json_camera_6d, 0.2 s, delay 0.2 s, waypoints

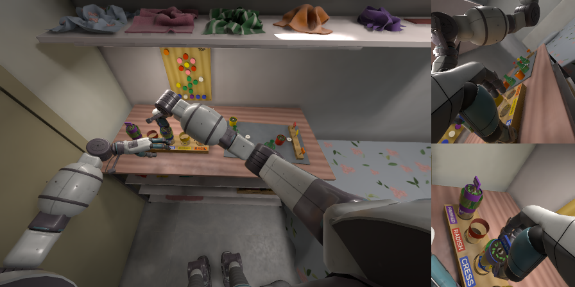R -280 -89 805, 0 60 80, -64 -62 47, 47, tips 21 23 154, 34 90 155, 9 90 154. L -296 38 769, 45 22 87, -82 49 30, 79, tips 22 -8 153, 34 -107 154, 9 -108 155. Base. Head -8 53. Camera 746, 0 -61 -80
{"right": {"position": [-0.280, -0.089, 0.805], "rotation": [-0.772, 0.506, -0.383, -0.635, -0.615, 0.467], "gripper": 0.047, "thumb": [0.021, 0.023, 0.154], "index": [0.034, 0.090, 0.155], "middle": [0.009, 0.090, 0.154]}, "left": {"position": [-0.296, 0.038, 0.769], "rotation": [0.360, 0.844, -0.397, -0.820, 0.489, 0.298], "gripper": 0.079, "thumb": [0.022, -0.008, 0.153], "index": [0.034, -0.107, 0.154], "middle": [0.009, -0.108, 0.155]}, "base": [0.000, 0.000, 0.000], "head": [-0.148, 0.921]}

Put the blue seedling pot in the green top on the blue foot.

{"right": {"position": [-0.281, -0.089, 0.805], "rotation": [-0.772, 0.505, -0.386, -0.635, -0.616, 0.465], "gripper": 0.045, "thumb": [0.021, 0.024, 0.154], "index": [0.034, 0.089, 0.154], "middle": [0.009, 0.091, 0.154]}, "left": {"position": [-0.296, 0.038, 0.770], "rotation": [0.360, 0.844, -0.397, -0.820, 0.489, 0.298], "gripper": 0.079, "thumb": [0.022, -0.008, 0.153], "index": [0.034, -0.107, 0.154], "middle": [0.009, -0.109, 0.155]}, "base": [0.000, 0.000, 0.001], "head": [-0.132, 0.922]}
